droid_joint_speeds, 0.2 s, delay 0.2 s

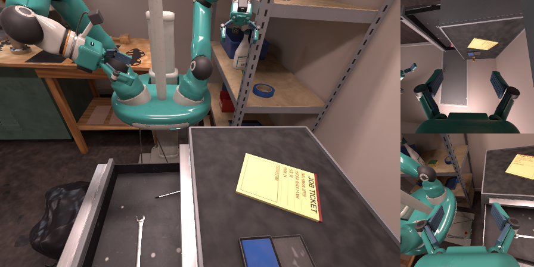R joints -6 15 97 39 84 82, 400 -49 408, -26 82 -51, 97 21 -15, 96. L joints 18 -53 126 9 56 140, 258 294 465, 77 -12 -63, 18 98 3, 96. Torso joints 528. Camera 945 82 638, -75 12 -65, 9 99 7

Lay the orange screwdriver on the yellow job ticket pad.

[0.06, -0.09, 0.07, 0.16, 0.14, 0.08, 0.00, 0.00, -0.01, 0.00, 0.00, 0.00, 0.00, 0.00, 0.000]
